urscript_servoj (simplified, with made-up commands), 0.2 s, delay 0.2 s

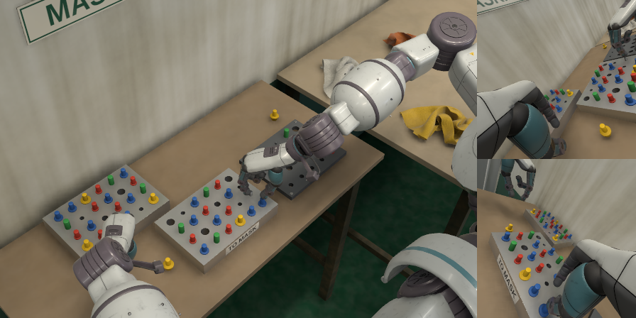R joints 139 20 -100 118 57 -57 71, 635 201 909, 9 9 -99, 75 65 13, 11, tips 21 36 153, 23 80 155, 9 55 93. L joints 77 101 -43 105 125 -41 -36, 648 567 944, 20 -12 -97, -84 49 -23, 11, tips 21 -36 153, 23 -80 155, 9 -54 93. Torso joints 284. Base. Camera -91 840 2031, 54 -43 -72, -61 -79 1
right: servoj([2.4343, 0.3573, -1.7527, 2.0559, 0.9924, -1.0023, 1.2336])
right: rq_move(231)
right: set_thumb([0.021, 0.036, 0.153])
right: set_index([0.023, 0.080, 0.155])
right: set_middle([0.009, 0.055, 0.093])
left: servoj([1.3369, 1.7603, -0.7492, 1.8248, 2.1763, -0.7220, -0.6349])
left: rq_move(232)
left: set_thumb([0.021, -0.036, 0.153])
left: set_index([0.023, -0.080, 0.155])
left: set_middle([0.009, -0.054, 0.093])
set_torso([0.284])
set_base([0.000, 0.000, 0.0000])

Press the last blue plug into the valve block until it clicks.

right: servoj([2.3985, 0.3535, -1.7686, 2.0534, 0.9395, -0.9998, 1.2471])
right: rq_move(233)
right: set_middle([0.009, 0.054, 0.093])
left: servoj([1.3338, 1.7495, -0.7448, 1.8144, 2.1709, -0.7288, -0.6339])
left: set_index([0.023, -0.080, 0.154])
left: set_middle([0.008, -0.054, 0.093])
set_base([0.000, 0.000, -0.0001])
